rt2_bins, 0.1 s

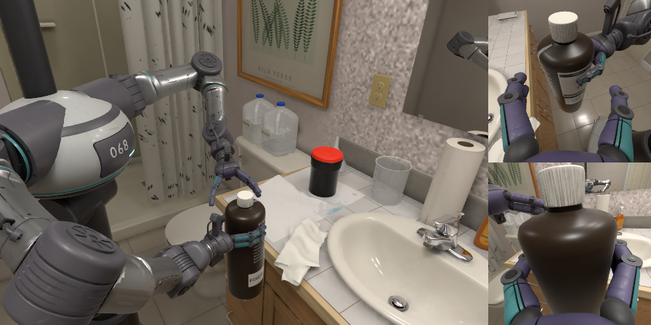R 347 31 256, 47 88 0, 88 -47 0, 70, tips 0 -40 96, 8 41 97, -8 42 97. L 313 83 278, 44 -79 -43, -89 -44 -12, 83, tips 0 50 96, 8 -50 96, -8 -50 96. Camera 456 -468 654, -19 87 -46, 97 22 1

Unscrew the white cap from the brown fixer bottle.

0 128 128 128 128 128 128 84 128 128 128 128 128 128 128 128 128 128 128 136 140 129 124 27 128 118 130 128 135 131 128 136 131
